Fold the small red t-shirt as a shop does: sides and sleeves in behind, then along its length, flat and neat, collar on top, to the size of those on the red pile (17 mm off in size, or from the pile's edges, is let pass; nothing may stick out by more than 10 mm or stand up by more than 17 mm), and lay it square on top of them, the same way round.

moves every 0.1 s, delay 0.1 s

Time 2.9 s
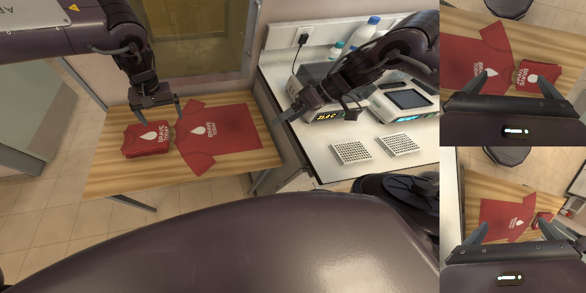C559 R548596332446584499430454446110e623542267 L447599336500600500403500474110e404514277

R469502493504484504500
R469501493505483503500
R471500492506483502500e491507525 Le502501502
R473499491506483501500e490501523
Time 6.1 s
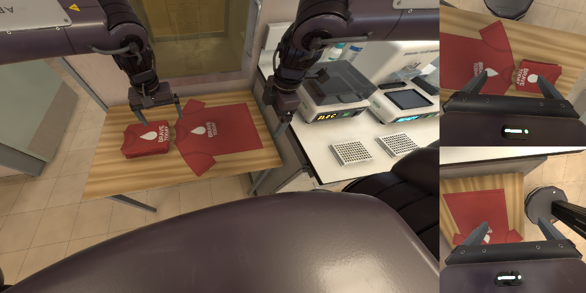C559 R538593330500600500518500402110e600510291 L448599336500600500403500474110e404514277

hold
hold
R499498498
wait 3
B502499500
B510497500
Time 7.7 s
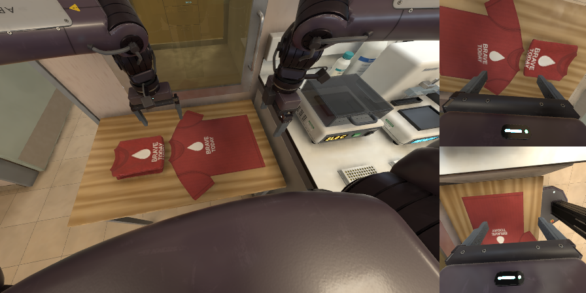C559 R538593330500600500518500402110e600509290 L448600335500600499403500474110e404514275

hold
hold
hold
hold
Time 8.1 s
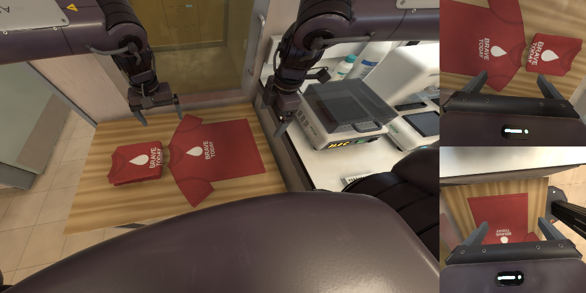C559 R538593329500600500518500402110e600509290 L448599335500600500403500474110e404514275

hold
hold
hold
hold
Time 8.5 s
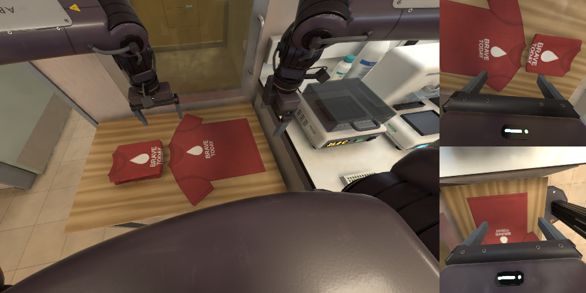C559 R538593330500600500518500402110e600509291 L448600336500600499403500474110e404514276

hold
hold
R499502499 L499502498500502500500
R499504499500500500496 L499504497500504500496e502498500
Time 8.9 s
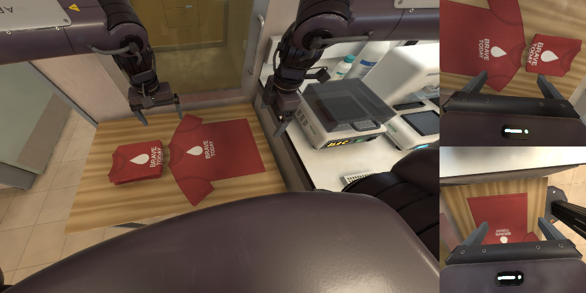C559 R538593330500600500518500402110e600510291 L448599336500600500403500474110e404514277

R500506499 L500506496500506500500e502497500
R500508498500500500492 L500507494500508500492
R500511497 L500509493500510500500
R500513498500500500487 L499512492500512500495
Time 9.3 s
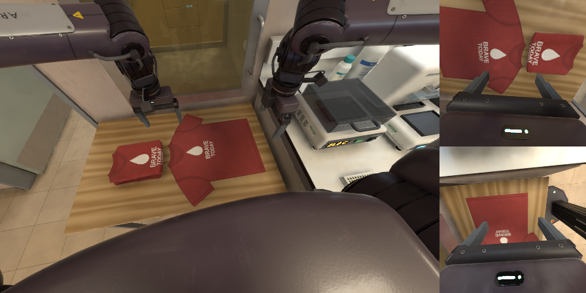C559 R538596330500600500518500402110e600511292 L448602334500600500402500483102e404514276

R500515498 L499514492500514500500
R500516498500500500496 L499514491500516500496
R499517498 L500514491500516500500
R500517498500500500495 L500515490500516499495
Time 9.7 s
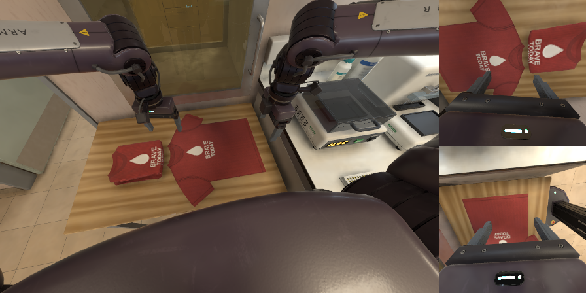C559 R538603330500600500518500402093e600513294 L448608331499600499400499504093e403515276

R500517498 L499516490500516499500e498503500
R500517498501500500495e500513508 L500516490500516500495
R500517498e500514509 L500515491501517500500
R500517498500500500495e500513509 L500515491501517500495
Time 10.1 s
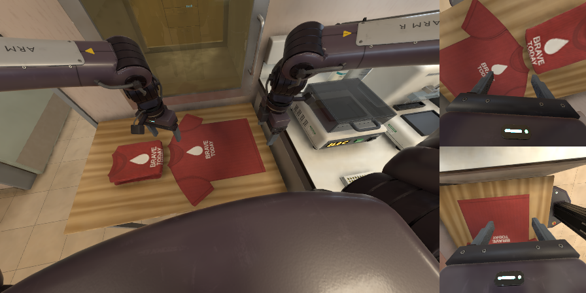C559 R538611330500600500518500402083e601517297 L448615328500600499404500528083e402516276

R500517498e500515509 L500515490500516500500
R500517498500500500495e500516508 L500515491500516500495
R500517499e499512507 L500515491500516500500
R500517498500500500495e497509507 L499515491500516500495
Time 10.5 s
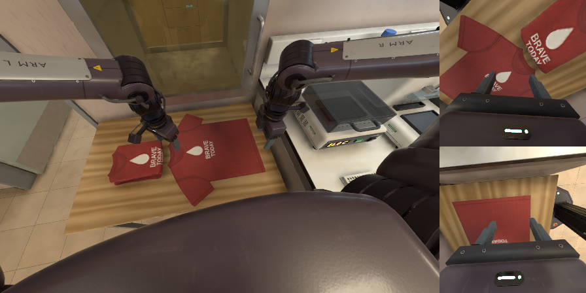C559 R538619329500600500518500402073e601524300 L448622324500600500414500552073e401518277

R500517498e498511507 L499514490500516500500
R499517498501500500496e499514507 L500515490500516500496
R499517498e499512506 L500515491500516500500e497511503
R500517498500500500495e498512506 L500515491500516500495e494516503
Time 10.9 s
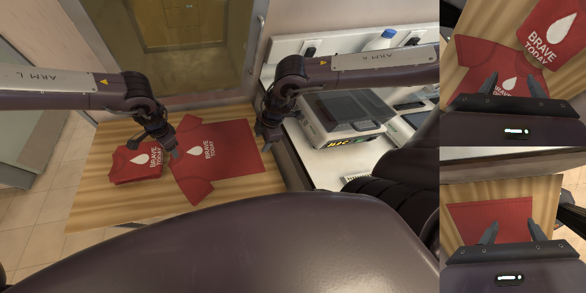C559 R539627329500600500518500402064e601529303 L448629320500600500430500571064e401519278

R500517499e499515506 L500515490500516500500
R500517498500500500495e500516505 L500515491501516500495
R500517498e499513505 L500516491501516499500
R500516498500500500496e498512505 L499515490500516500496e498511503
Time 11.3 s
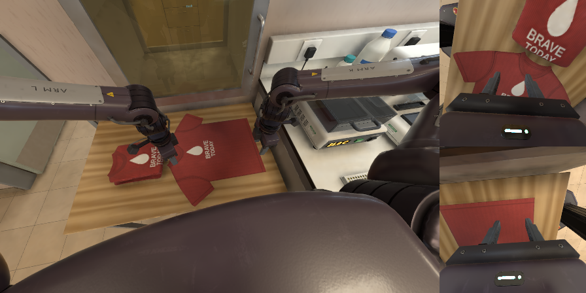C559 R539635329500600500518500402054e601535304 L449636317500600500450500586054e400524279

R500515498e498511504 L499513491500515500500e498512503
R500514499e498510503 L499512492500513500500e496512502
R500511499 L500510494500511500500
R500509498501500500496 L500508495500509500496
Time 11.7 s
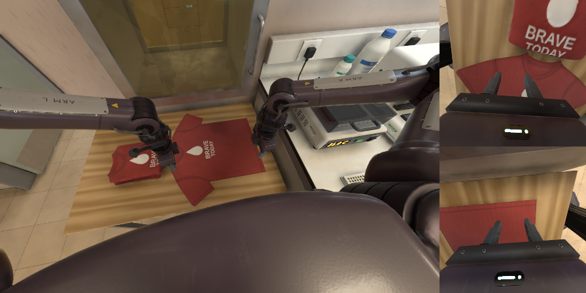C559 R539642329500600500518499402050e601540306 L448642313500600500470500595050e399528279

R499507498 L500506496500507500500
R499504499e499506502 L500505496500505500500e498508501
R500502499
hold
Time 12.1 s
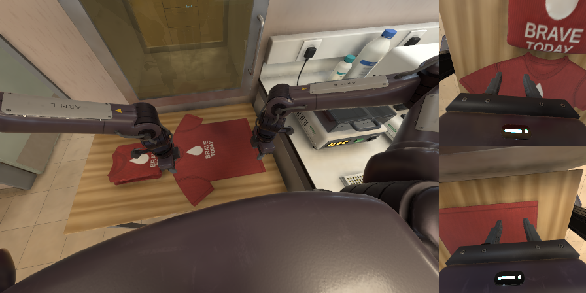C559 R539645328500600500518500402046e600542306 L449645312500600500482500598046e398531280

hold
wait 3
L499499498
hold
L499499498
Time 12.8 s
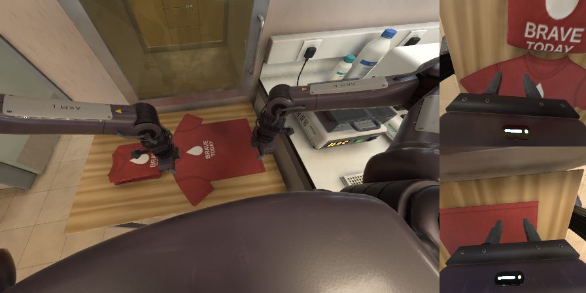C559 R539646328500600500518500402046e601542306 L448645312500600500482500598046e398531280

hold
hold
R499501499 L500501499
R499503499 L499504499
R499506499500500499500 L499507499
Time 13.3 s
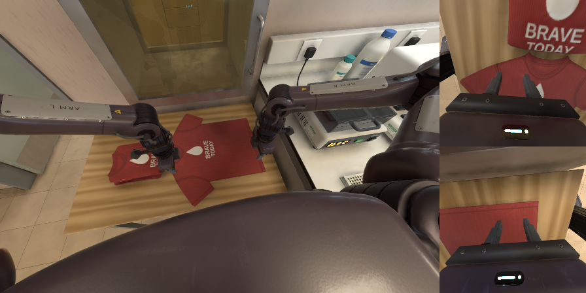C559 R539646328500600500518500402046e600542306 L448645311500600500482500598046e398531280

R499508499500500498500 L499509499
R499509499 L499509499
R498509499500499498500e494508506 L499509499e497511501
R498509499e494510505 L499510499e496516501
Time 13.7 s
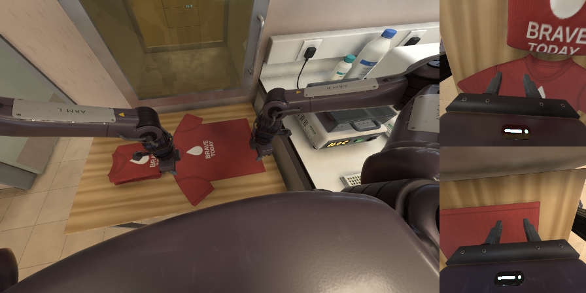C559 R539649328502600500518500402046e598544308 L448649311500600500482500598046e398534281

R498509498501500498500e494508505 L499510499e497515501
R499509499 L499509500e497513500
R499509499 L499509500e499513501
R499509499500500498500 L499509499e498513500
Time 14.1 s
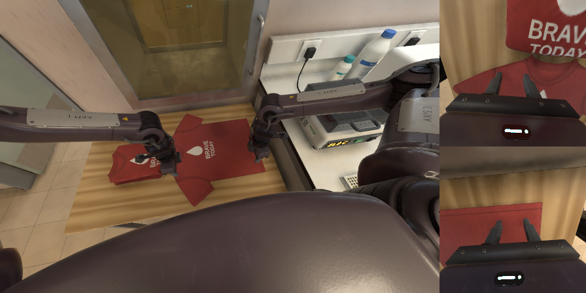C559 R538654328504600501518500402046e596547310 L448654312500600500482500598046e397540281

R498508499 L499509499e498512500
R499507498 L499508499
R499504499501500499500 L500504500
L501502498
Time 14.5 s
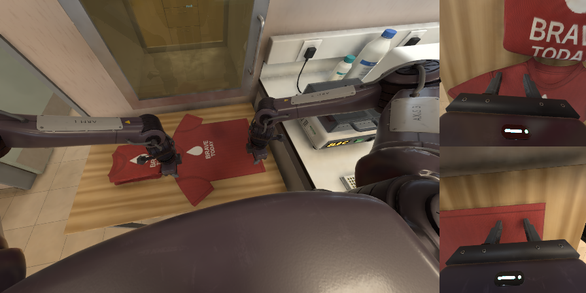C559 R538658328506600501518499402046e594549312 L448658312500600500481500598046e396545281

L500500499
hold
hold
R500500499
L500501499
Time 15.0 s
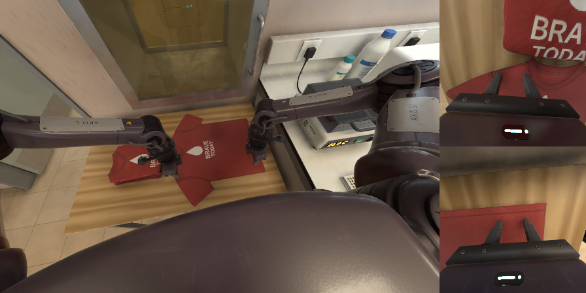C559 R538659328507600501518500402046e593549312 L448659312500600500482500598046e396545281

R500500499 L500502499
R500500499 L499502499
R500501499 L499502499
L500502499
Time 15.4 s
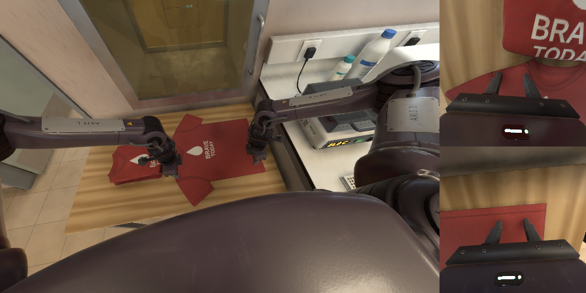C559 R538659328507600501518500402046e593550313 L448660312500600500482500598046e396546281

L500502499
R499500499 L499502499
R499501499
R500501499 L500502499
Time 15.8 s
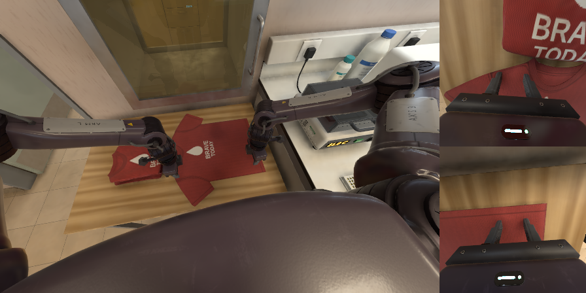C559 R538660328507600501518500402046e593550313 L448660312500600500482500598046e397546281

R500501499500500500493 L500502499500500499493
R500501499
R500501499 L499502499500500500500
R500501499500500500504 L499502499500500500504
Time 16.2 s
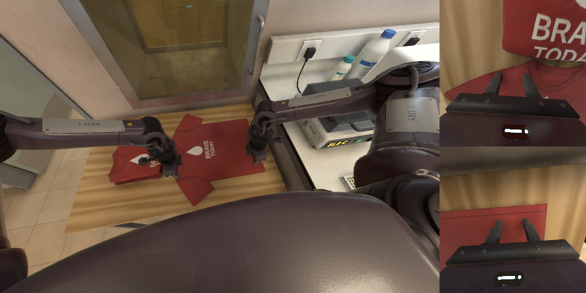C559 R538660329507600501518500402046e593550313 L448660312501600500482500598046e396546281

R500502499
hold
R500502499500500500493 L500502498500500500493
hold
hold
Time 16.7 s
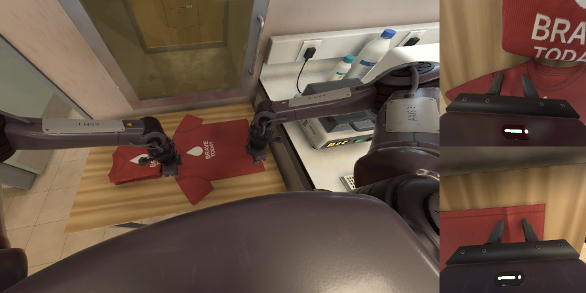C559 R538660329507600501518500402040e593550313 L448660312501600501482499598040e396546281

R500501499
hold
R500502499
R500502499500500500493 L499502498500500500493
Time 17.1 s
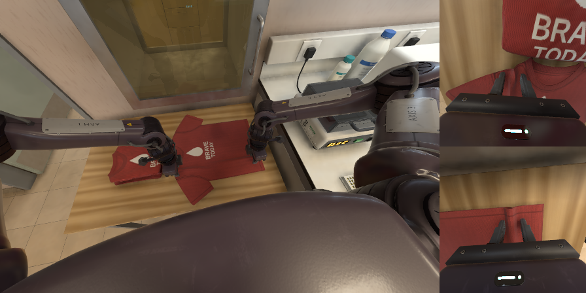C559 R538660329507600501518500402033e593550313 L448660312501600501482500598033e396546281

hold
hold
hold
R501501499500500500493 L499502499499500500494
hold
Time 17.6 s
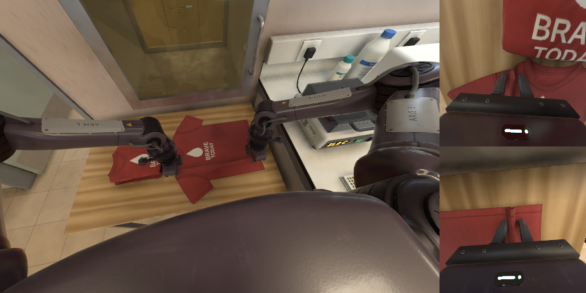C559 R538660329506600501518500402020e593550313 L448660312501600501482499598021e396546281

R500502499 L500502498
R500502499500500499500
R500501499500500499493 L500502498500500500493
hold
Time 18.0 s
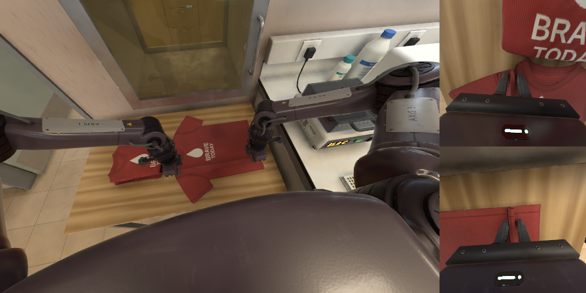C559 R538660329507600501519500402014e593550313 L448660312501600500482500598014e396546281

hold
hold
R500501499500500500494 L499502498500500500493
R500501499500500500494 L499503498500500500493
hold
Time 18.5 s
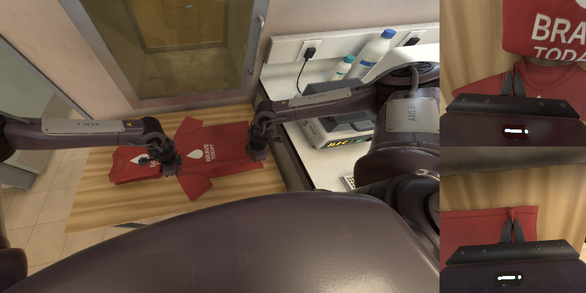C559 R538660329507600501519500402005e593550313 L448660312501600501482499598005e396546281

L499502499
hold
hold
R501502499
hold
R500501499 L499503498
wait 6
R501502499
hold
R500501499
hold
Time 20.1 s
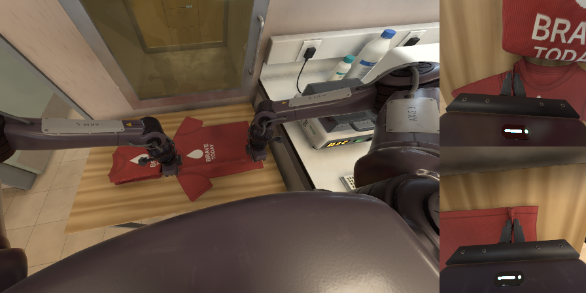C559 R538660329507600501519500402005e593550313 L448660312501600501482499598005e396546281

hold
hold
L499502498
hold
hold
L499503498
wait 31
R501500500 L499501499499500501500
R501498501 L499499499
R500496502 L499496501
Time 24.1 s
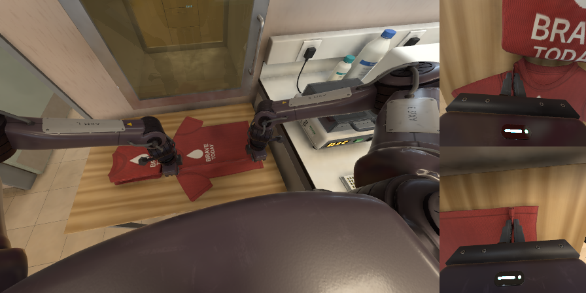C559 R538660329507600501519500402005e593550313 L448660312500600500482500598005e396546281

R499493503 L498493503
R499490504 L498491505
R499488506500500499495 L498489506
R498486508 L498487507
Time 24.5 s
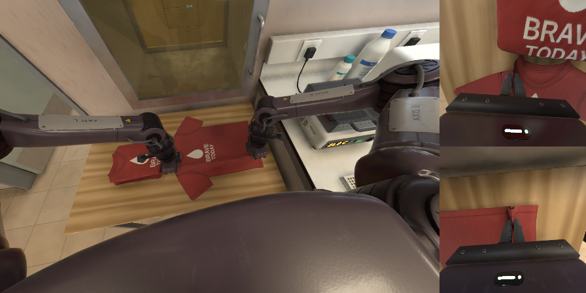C559 R538657330507600501519500402005e593549312 L447657314500600500482500598005e396545281

R497485510 L498486509
R498485510 L498485510
R498485510 L498485510
R498485510 L497485510
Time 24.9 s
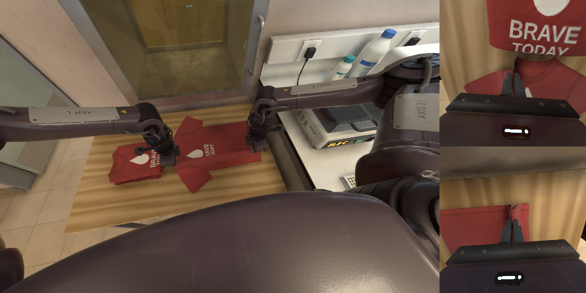C559 R537650335507600501519500402003e593546313 L447651318500600500482500598005e396542281

R498485510 L497485510
R497485511 L498485510
R497486511 L498485510
R498485511 L497485512
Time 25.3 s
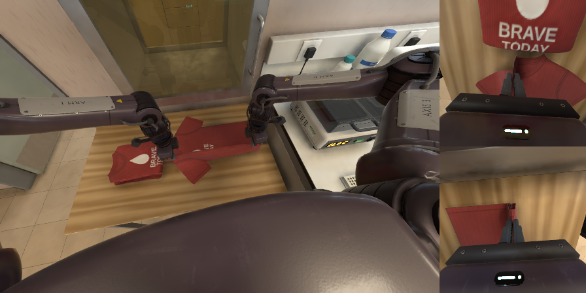C559 R536644340507600501518500402003e592544313 L446644323500600500482500598005e397539281

R498485511 L497486511
R498485511 L497485511e507491503
R497485511e494491503 L497485511
R498485511500500500500e490487504 L497485511
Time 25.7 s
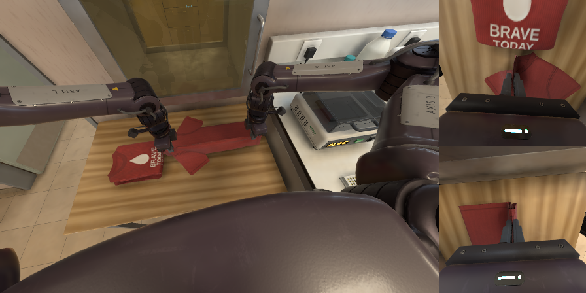C559 R535638345507600501518500402003e591541314 L445638329500600500482500598005e398535281

R498485512e489485504 L497485512
R497485512e492488503 L497485512
R497485512e493493503 L497485511
R498485511e490493504 L497485512
